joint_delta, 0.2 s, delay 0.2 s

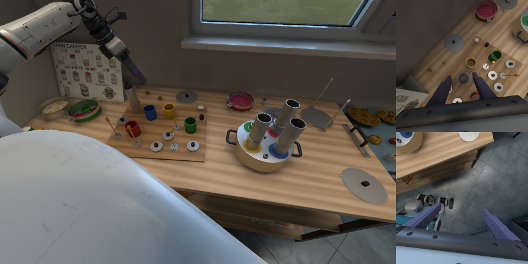R joints 18 108 8 132 -59 98 -138, 269 -349 305, 0 0 -100, 0 -100 0, 128. L joints 90 87 -78 77 -83 82 -24, 465 595 241, 36 -10 -93, -25 -97 1, 64. Torso joints 372. Base. Head 36 49. Camera 133 46 558, 53 39 -75, 59 -81 0

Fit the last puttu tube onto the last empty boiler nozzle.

R500499500500499501500500 L540460418281536486321500 B500500500 E500500
